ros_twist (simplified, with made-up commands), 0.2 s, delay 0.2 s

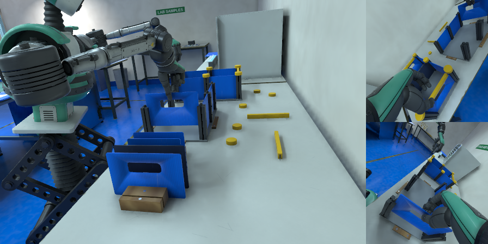R 413 -156 966, 2 7 -100, 35 94 7, 0, tips 15 41 125, 24 54 125, 6 54 126, -10 43 56, -22 41 51. L 501 431 1008, 0 -1 -100, -70 71 0, 26, tips 15 -26 124, 23 -67 126, 6 -67 125, -10 -40 66, -21 -39 59. Base. Camera 344 -993 1184, 11 93 -35, 98 -16 -10

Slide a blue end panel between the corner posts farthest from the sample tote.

right_twist: {linear: {x: 0.001, y: 0.001, z: -0.059}, angular: {x: 0.00, y: 0.00, z: 0.00}}
right_gripper: {position: 0.000}
right_thumb: {thumb_x: 0.000, thumb_y: 0.000, thumb_z: 0.000}
right_index: {index_x: 0.000, index_y: 0.000, index_z: 0.000}
right_middle: {middle_x: 0.000, middle_y: 0.000, middle_z: 0.000}
right_ring: {ring_x: 0.000, ring_y: 0.000, ring_z: 0.000}
right_little: {little_x: 0.000, little_y: 0.000, little_z: 0.000}
left_twist: {linear: {x: 0.000, y: 0.000, z: 0.000}, angular: {x: 0.00, y: 0.00, z: 0.00}}
left_gripper: {position: 0.026}
left_thumb: {thumb_x: 0.000, thumb_y: 0.000, thumb_z: 0.000}
left_index: {index_x: 0.000, index_y: 0.000, index_z: 0.000}
left_middle: {middle_x: 0.000, middle_y: 0.000, middle_z: 0.000}
left_ring: {ring_x: 0.000, ring_y: 0.000, ring_z: 0.000}
left_little: {little_x: 0.000, little_y: 0.000, little_z: 0.000}
cmd_vel: {linear: {x: 0.000, y: 0.000}, angular: {z: 0.00}}
